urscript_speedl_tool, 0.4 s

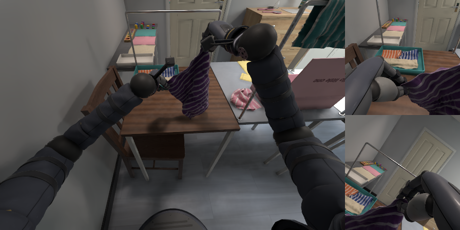R 117 200 507, -19 78 59, -15 -62 77, 0, tips 16 44 122, 20 57 124, 4 55 124, -12 53 122, -27 55 110. L -25 356 500, 50 77 41, 45 17 -87, 0, tips 14 -41 126, 21 -52 126, 4 -49 126, -13 -47 121, -27 -49 110. Base. Head -4 48. Camera 1348, 0 74 67, 100 0 0

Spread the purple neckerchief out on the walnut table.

speedl(in_tool([0.003, -0.024, 0.004, 0.12, 0.05, 0.00]), a=5) # right
rq_move(255) # right
set_thumb([0.000, 0.000, 0.000]) # right
set_index([0.000, 0.000, 0.000]) # right
set_middle([0.000, 0.000, 0.000]) # right
set_ring([0.000, 0.000, 0.000]) # right
set_little([0.000, 0.000, 0.000]) # right
speedl(in_tool([-0.020, -0.025, -0.090, -0.04, -0.23, 0.33]), a=5) # left
rq_move(255) # left
set_thumb([0.000, 0.000, 0.000]) # left
set_index([0.000, 0.000, 0.000]) # left
set_middle([0.000, 0.000, 0.000]) # left
set_ring([0.000, 0.000, 0.000]) # left
set_little([0.000, 0.000, 0.000]) # left
set_base([0.000, 0.000, 0.000])
set_head([0.00, 0.00])
